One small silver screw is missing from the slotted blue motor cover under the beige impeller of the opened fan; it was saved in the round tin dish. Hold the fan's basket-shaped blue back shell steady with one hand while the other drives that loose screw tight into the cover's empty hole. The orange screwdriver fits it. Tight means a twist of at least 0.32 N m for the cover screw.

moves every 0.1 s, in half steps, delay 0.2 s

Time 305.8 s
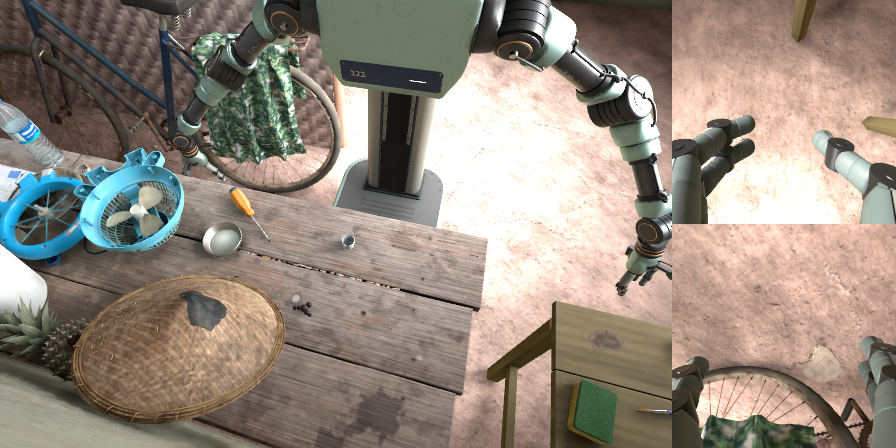C558 R361788481498600500400498508126t500425645i512574647m488574646e419673486 L695771355515596476414501448050t500534646i512467646m488467647e655663421

R500542500e500542498 L500540500e500542500
R500538502e499540504 L500538500e502540500
R500538502e500540502 L500538500e500540500
R500538500e498540502 L500538500e502538500
R500534498e498536513 L500534500e506534501
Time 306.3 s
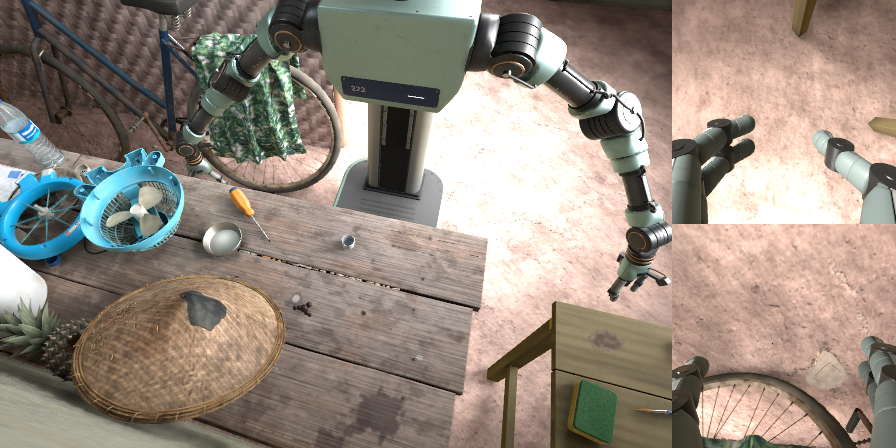C558 R361797481498600500400498508126t500425645i512574647m488574646e419684486 L696781355515596476414501448050t500534646i512467646m488467647e655673421

R500524500e498526521 L500524500e511524504
R500518502e498518513 L500516502e507516503
R500512500e498512502 L500510500e502512500
R500504500
hold
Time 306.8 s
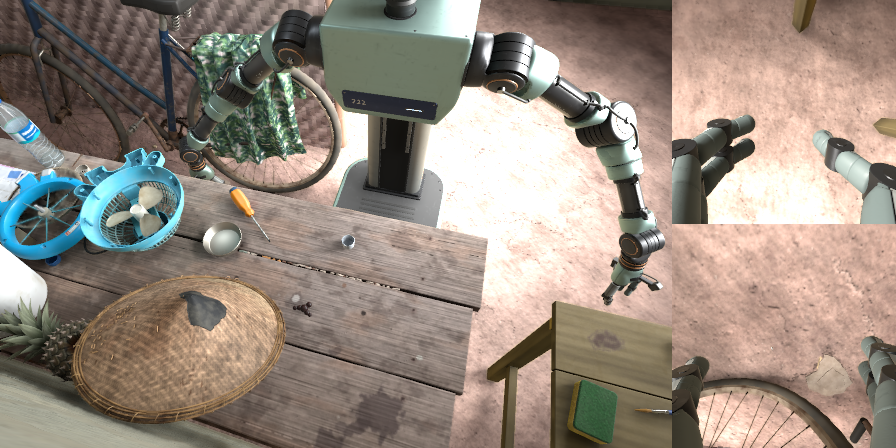C558 R361804481498600500400498508126t500425645i512574647m488574646e419690489 L695787355515596476414501448050t500534646i512467646m488467647e657679422

hold
hold
R500502500
R500506500e500508498 L500506502
R500514500e500516500 L500516500e500516500
R500524500e500526500 L500526500e500526500
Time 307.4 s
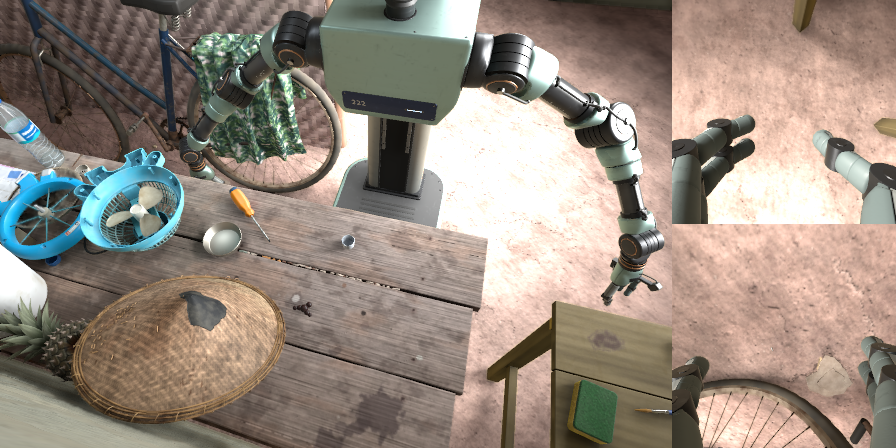C558 R361804481498600500400498508126t500425645i512574647m488574646e419691489 L695787355515596476414501448050t500534646i512467646m488467647e657680422

R500534502e500536500 L500534500e500536500
R500546502e501546492 L500544500e498546498
R500554500e503554481 L500552500e493554497
R500552498e501552484 L500550500e493554497
R500544500e501546494 L500544500e498546498
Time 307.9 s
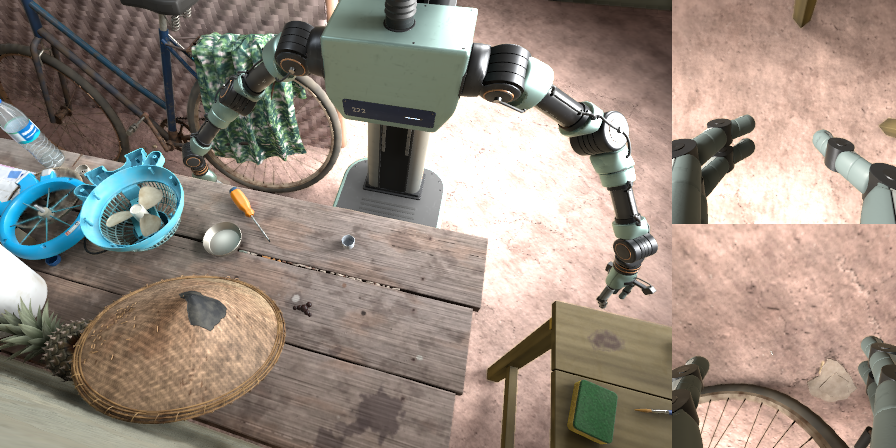C558 R361815481498600500400498508126t500425645i512574647m488574646e419701487 L695798355515596476414501448050t500534646i512467646m488467647e656691421

R500540500e500542498 L500540500e500542498
R500538500e500538502 L500538500e500540500
R500540500e500542498 L500540500e500542500
R498538502e500540500 L500538500e500540500
R500538500e500540502 L500538500e502538500
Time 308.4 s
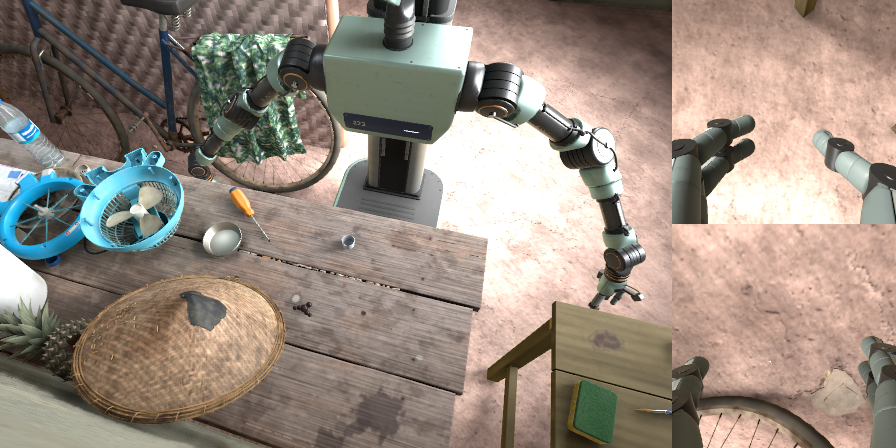C558 R361826481498600500400498508126t500425645i512574647m488574646e419712486 L695809355515596476414501448050t500534646i512467646m488467647e655702421

R500542500e500542500 L500542500e500542500
R500540500e498540502 L500538500e502540500
R500542500e500542498 L500542500e500542500
R500538500e498540502 L500538500e502540500
R500538498e500540500 L500540500e500540500
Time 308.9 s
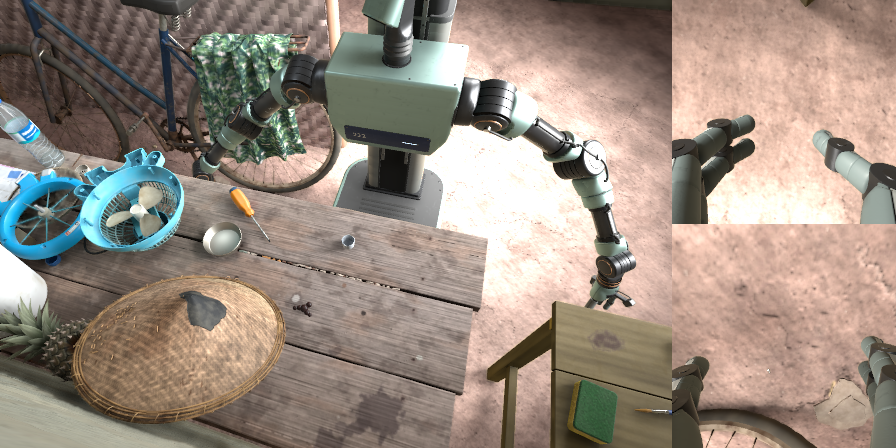C558 R361836481498600500400498508126t500425645i512574647m488574646e419723486 L695819355515596476414501448050t500534646i512467646m488467647e655713421

R500540500e500542498 L500540500e500542500
R500540500e500542498 L500540500e500540500
R500538502e500540502 L500538500e502538500
R500538502e500540502 L500538500e502538500
R500540500e500542500 L500538500e500540500
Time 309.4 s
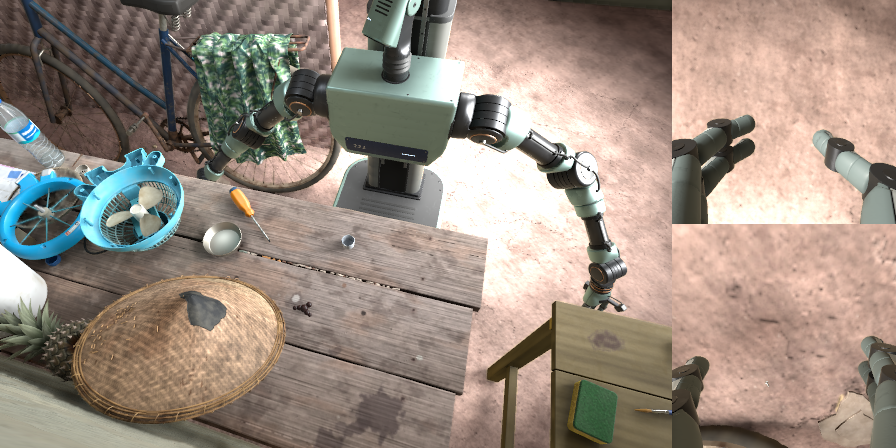C558 R361848481498600500400498508126t500425645i512574647m488574646e419734486 L695831355515596476414501448050t500534646i512467646m488467647e655724421

R500540498e500542498 L500538500e500540500
R500538500e498540502 L500538500e502538500
R500530500e499532516 L500530500e507530503
R500520500e498522523 L500522500e511520504
R500510500e498512513 L500510502e507510503
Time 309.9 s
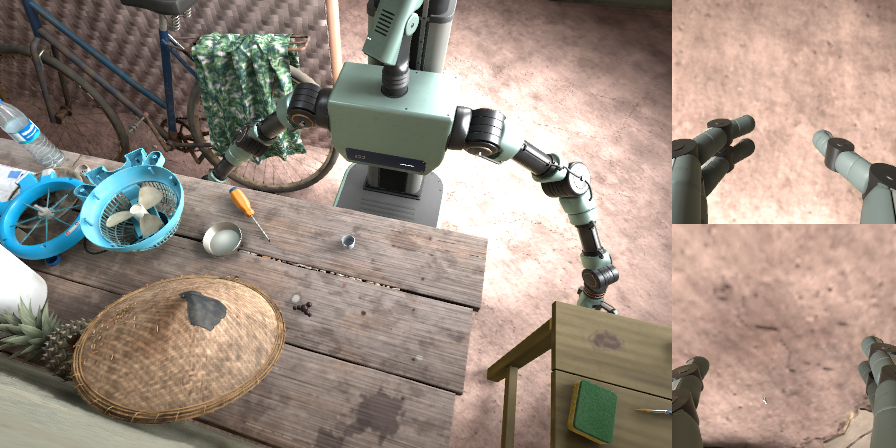C558 R361857481498600500400498508126t500425645i512574647m488574646e419744487 L695840355515596476414501448050t500534646i512467646m488467647e656734421

Re500504502
hold
hold
hold
R501502504500498500500t500502500i500498499m500498500
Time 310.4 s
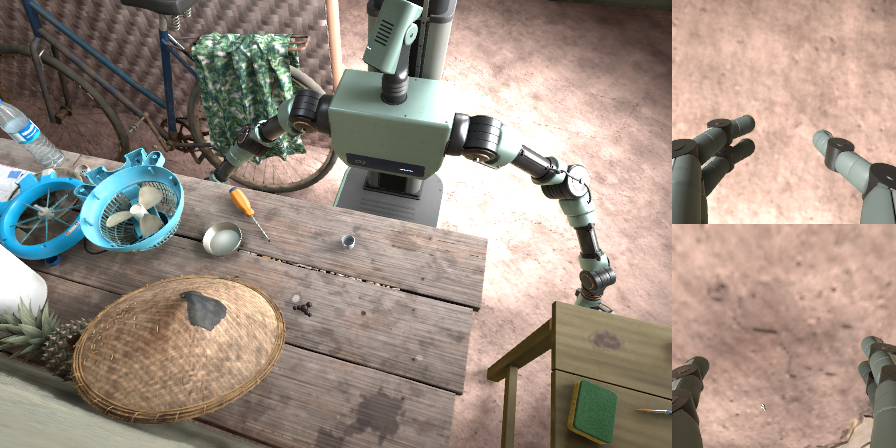C558 R361859481498600500400498508126t500425645i512574647m488574646e419745489 L695842355515596476414501448050t500534646i512467646m488467647e657735422

R503502506500496500500t500511500i500490499m500489500
R503502506500492500500t500513500i500488499m500488500
R505500507502490498500t500511500i500489500m500489500
R506502509502488498500t500508500i500488500m500489500
R506502511500484500500t500506500i500488500m500489500
R506504511500484500500t500505500i500488500m500489500
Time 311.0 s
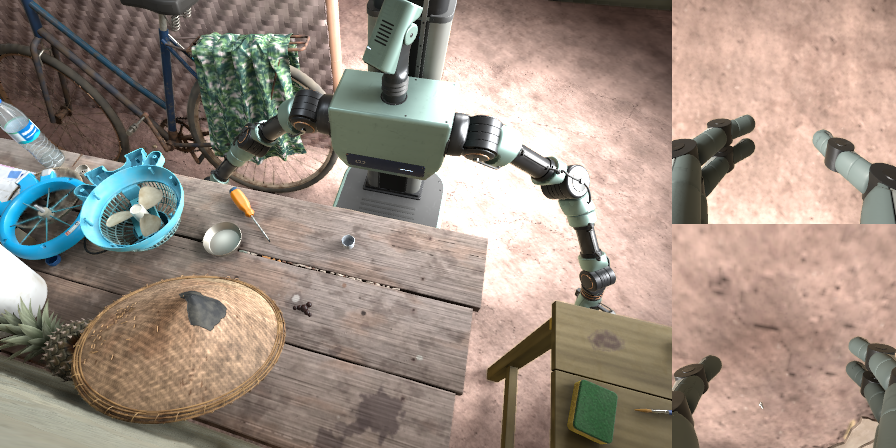C558 R362859483499600501400499501104t500439646i512560647m488560647e419745489 L695842355515596476414501448050t500534646i512467646m488467647e657735422

R506502511500484498500t500506500i500488499m500489500
R506502511500484498500t500507500i500488494m500488496
R506502513500484500500t500508500i500488490m500488492
R506504513500484500500t500508500i500487486m500487486
R508504511502484498500t500509496i500489489m500489487
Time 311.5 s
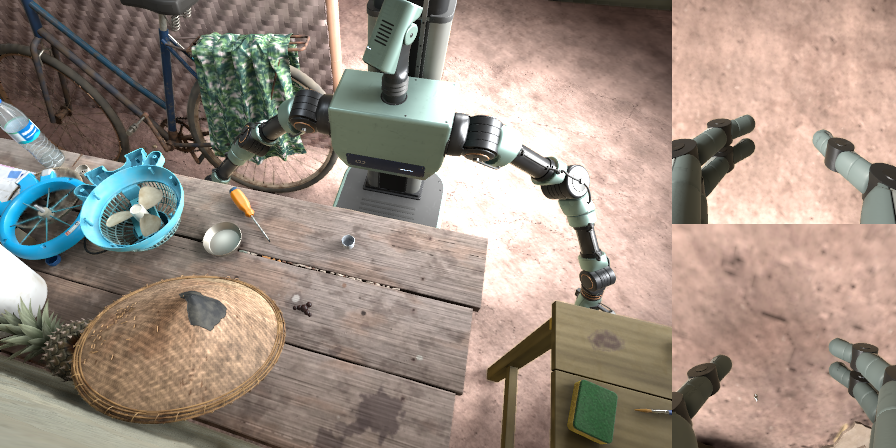C558 R364860485499600501401499487078t500447646i512542644m488543645e420745491 L695842355515596476414501448050t500534646i512467646m488467647e657735422

R508504511502484498500t500509493i500490493m500490491
R506502511500484500500t500509490i500490498m500490497
R506502513500484500500t500513487i500488499m500490499
R506502511500484498500t500511490i500488500m500488500
R506504513500484498500t500509494i500495500m500495500
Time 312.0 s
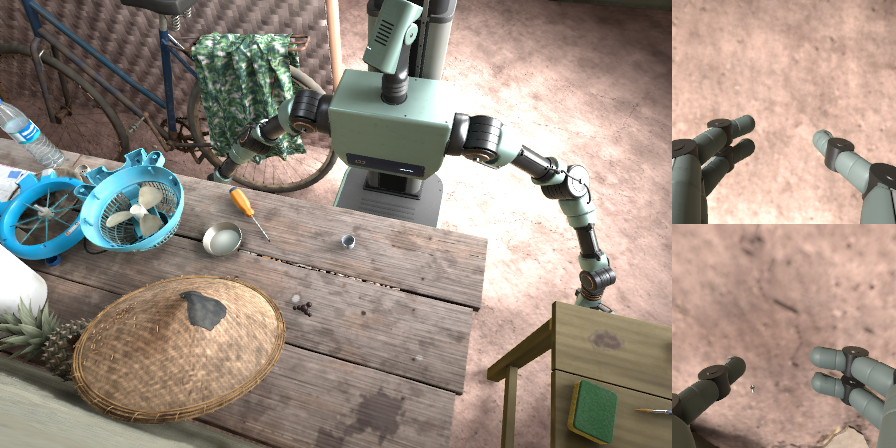C558 R366861489500600501404500471043t500464636i512523631m488524631e421745492 L695842355515596476414501448050t500534646i512467646m488467647e657735422

R506502513500484500500t500506498i500495500m500495500
R506502513502484500500t500505500m500496500
R506502511502484498500t500507500
R506504511500484498500t500507500
R506502511500484500500t500506500
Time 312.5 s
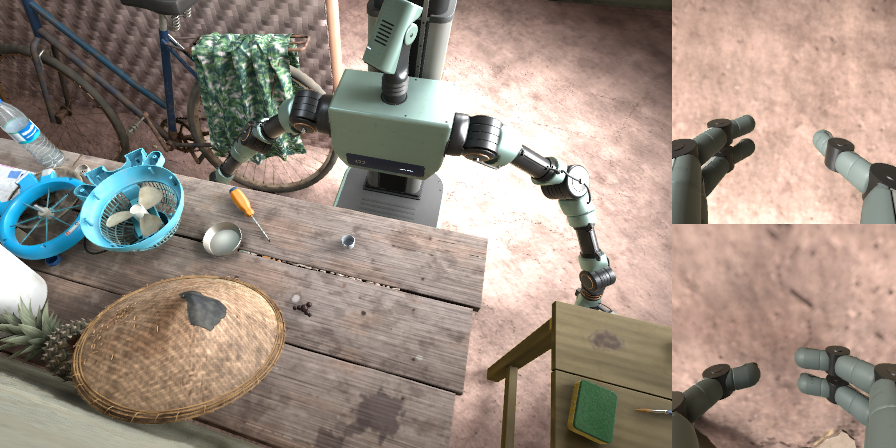C558 R367862492501600502409501459024t500475630i512515631m488516631e421746492 L695842355515596476414501448050t500534646i512467646m488467647e657735422

R506502513500482500500t500505500
R506502511500482498500t500502500
R506504511500484498500t500502499i500498499m500498499
R506504511502484500500t500503500i500501500m500499500
R506502513502484500500t500502499i500498499m500498499
